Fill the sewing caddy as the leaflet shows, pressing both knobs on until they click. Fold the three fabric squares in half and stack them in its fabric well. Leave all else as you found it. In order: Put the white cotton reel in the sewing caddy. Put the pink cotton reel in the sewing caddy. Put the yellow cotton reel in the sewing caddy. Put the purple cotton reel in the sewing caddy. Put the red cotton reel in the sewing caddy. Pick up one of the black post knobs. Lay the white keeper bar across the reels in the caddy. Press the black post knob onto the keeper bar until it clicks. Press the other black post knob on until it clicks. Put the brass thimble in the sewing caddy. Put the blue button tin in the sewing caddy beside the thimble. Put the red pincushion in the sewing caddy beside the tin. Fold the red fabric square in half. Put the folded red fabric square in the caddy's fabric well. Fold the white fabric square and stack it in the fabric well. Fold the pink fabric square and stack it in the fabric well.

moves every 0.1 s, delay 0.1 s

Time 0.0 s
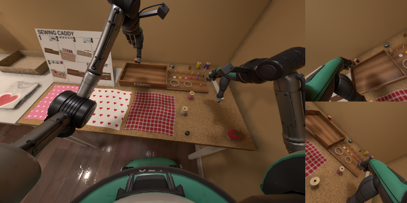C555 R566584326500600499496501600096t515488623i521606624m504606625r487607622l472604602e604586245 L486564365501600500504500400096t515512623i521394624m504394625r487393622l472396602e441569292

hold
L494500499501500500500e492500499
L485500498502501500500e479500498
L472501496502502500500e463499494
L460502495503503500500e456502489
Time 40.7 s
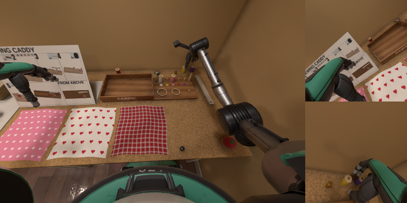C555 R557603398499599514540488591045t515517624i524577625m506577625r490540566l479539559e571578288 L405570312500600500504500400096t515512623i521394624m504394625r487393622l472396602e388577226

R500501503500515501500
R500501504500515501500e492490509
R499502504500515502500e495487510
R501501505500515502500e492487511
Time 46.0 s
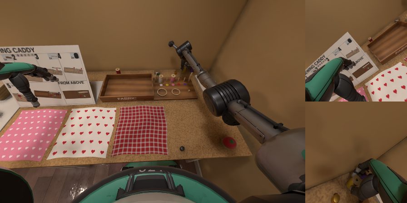C555 R557616404500600509576494565022t515528624i524564625m507565625r490540563l479539557e556564299 L405570312500600500504500400096t515512623i521394624m504394625r487393622l472396602e388577226

R500483497500499500500i499493498r500500497l500500498
R498475495500498500500m499495498r500500497l500500498
R496470492500497500500t502512497l500500498
R494470489500495500500t502513497i498493498r500501497l500501498
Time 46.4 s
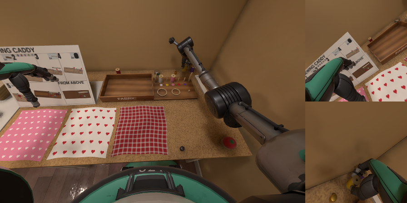C555 R557609403500600510575494566021t514528624i524563626m506565625r490540560l479540554e558566298 L405570312500600500504500400096t515512623i521394624m504394625r487393622l472396602e388577226

R492473488500493500500t502515496i498492498m500495498l500501498
R489479487499491500500e511508494
R487484488499490500500t502514496r499501499l500501499e512506495
R484490488500487500500e511509493
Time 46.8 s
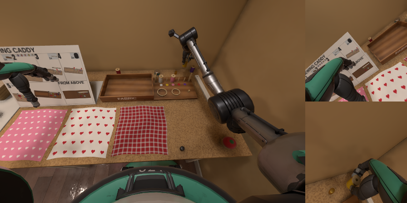C555 R553598398499600510568494573021t515528624i524564626m506564625r491541557l478541552e563570295 L405570312500600500504500400096t515512623i521394624m504394625r487393622l472396602e388577226

R483495488500485500500
R482499487499485500500r500502499
R481500488499485501500
R480500488500485501500
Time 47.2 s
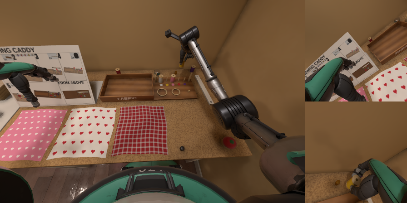C555 R546595392497600509552494585021t515528624i524564626m506564625r490542556l478542551e566575292 L405570312500600500504500400096t515512623i521394624m504394625r487393622l472396602e388577226

R481500488500485500500
R481500488500485500500
R481499488500485501500
R481500487500485501500
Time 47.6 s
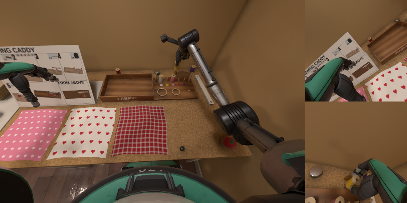C555 R537595387495600508531494595021t515528624i524564626m506564625r490543556l478542551e568578288 L405570312500600500504500400096t515512623i521394624m504394625r487393622l472396602e388577226

R481499488500485500500
R481500488499485500500
R482501488499486500500
R484505487500487500500
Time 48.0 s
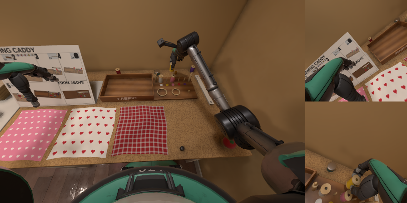C555 R529595382493600506509494599021t515528624i524564626m506564625r490543556l478542551e569581286 L405570312500600500504500400096t515512623i521394624m504394625r487393622l472396602e388577226

R488508488500490500500
R495512490
R499511493500499501500
hold
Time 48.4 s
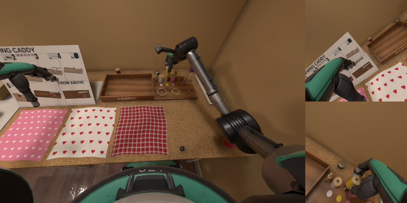C555 R524598377493600505495494600021t515528624i524564626m506564625r490543556l478542551e571583283 L405570312500600500504500400096t515512623i521394624m504394625r487393622l472396602e388577226

hold
Ri498490497
R500500500
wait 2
R500501499
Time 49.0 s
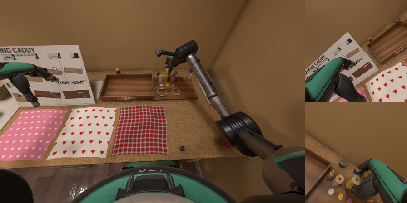C555 R524600376492600505495494600021t515528624i524563626m506564625r490543556l478542551e571584282 L405570312500600500504500400096t515512623i521394624m504394625r487393622l472396602e388577226

R500503500
R500504500
R500505500
R500505500
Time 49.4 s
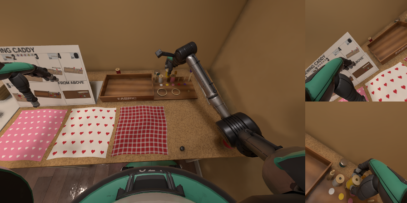C555 R524602376492600505495494600021t515528624i524563626m506564625r490543556l478542551e571585281 L405570312500600500504500400096t515512623i521394624m504394625r487393622l472396602e388577226

R500505500
R500505500
R500505500
R500505500
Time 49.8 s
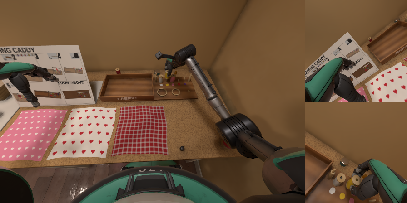C555 R524604376492600505495494600021t515528624i524563626m506564625r490543556l478542551e571585281 L405570312500600500504500400096t515512623i521394624m504394625r487393622l472396602e388577226

R500506499
R500506499
R501505500
R501505500
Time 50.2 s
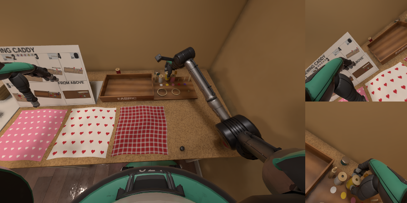C555 R524607376492600505495494600021t515528624i524563626m506564625r490543556l478542551e571586280 L405570312500600500504500400096t515512623i521394624m504394625r487393622l472396602e388577226

R500505500
R500505500
R500505500
R500505500
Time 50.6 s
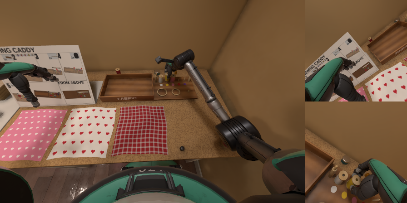C555 R524609376492600505495494600021t515528624i524563626m506564625r490543556l478542551e571587279 L405570312500600500504500400096t515512623i521394624m504394625r487393622l472396602e388577226

R500505500
R500505499t501513497
R500506499
R500505500
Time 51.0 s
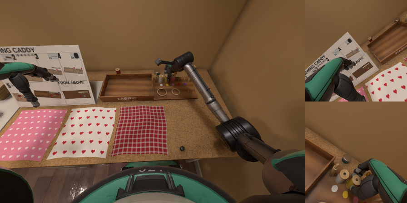C555 R524611376492600505495494600021t514528624i524563626m506564625r490543556l478542551e571587278 L405570312500600500504500400096t515512623i521394624m504394625r487393622l472396602e388577226

hold
hold
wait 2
Rt501509498i499495498m500497499
Rt500501500i500499500m500499500
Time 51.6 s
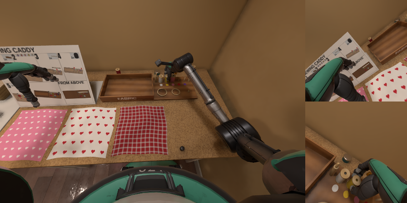C555 R524612376492600505495494600021t514528624i523563626m506564625r490543556l478542551e571588278 L405570312500600500504500400096t515512623i521394624m504394625r487393622l472396602e388577226

Rt500499500i500501500m500501500
Rt500499500i500502500m500502500
Rt500498500i500502500m500502500
Rt500498500i500503500m500503500
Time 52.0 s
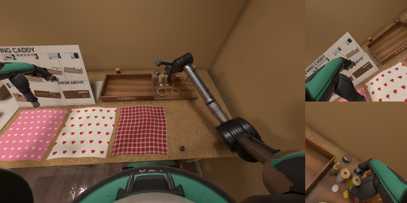C555 R524612376492600505495494600024t513526625i524565626m506565625r490543556l478542551e571588278 L405570312500600500504500400096t515512623i521394624m504394625r487393622l472396602e388577226

Rt501494500i500508500m500507500r500498502l500499502
Rt501492500i500511500m500510500r500499504l501498503
Rt501493500r500498507l501498506
Rl500499504
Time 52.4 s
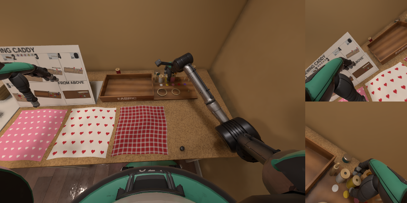C555 R524612376492600505495494600037t514521625i524572626m506573625r490542558l478541553e571588278 L405570312500600500504500400096t515512623i521394624m504394625r487393622l472396602e388577226

Rr500500504
Rr500500502l500500502
Rr500500502
hold
Rr500500502l501500501
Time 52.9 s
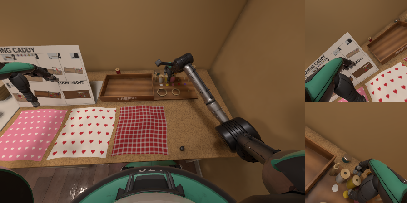C555 R524612376492600505495494600046t514516625i524577626m506577625r490541565l478539558e571588278 L405570312500600500504500400096t515512623i521394624m504394625r487393622l472396602e388577226

Rr500499501
Rl500500501
R500497500
R500491500
R500483500
R500475500e503492508
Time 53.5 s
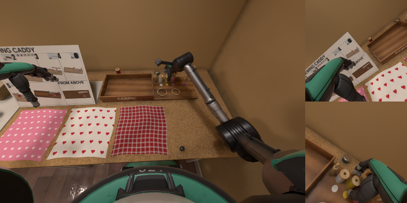C555 R524611376492600505495494600046t514516625i524577626m506577625r490540566l478539559e571587279 L405570312500600500504500400096t515512623i521394624m504394625r487393622l472396602e388577226

R502471500
R506473502500501500500
R511479505500504500500
R517486508500509500500
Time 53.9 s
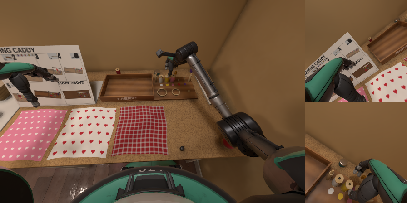C555 R525600376492600506496494600046t514516625i524577626m506577625r490540566l478539559e572584282 L405570312500600500504500400096t515512623i521394624m504394625r487393622l472396602e388577226

R523492510501513500500
R526497511501515499500
R528499512501516499500
R528499513501515500500
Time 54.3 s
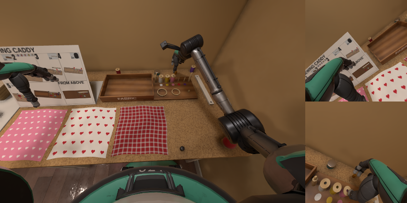C555 R534596381493599508513493599046t514516625i524577626m506577625r490540566l478539559e573582284 L405570312500600500504500400096t515512623i521394624m504394625r487393622l472396602e388577226

R528499513501515500500
R528499513501515500500
R528499512501515499500
R528499512501515499500
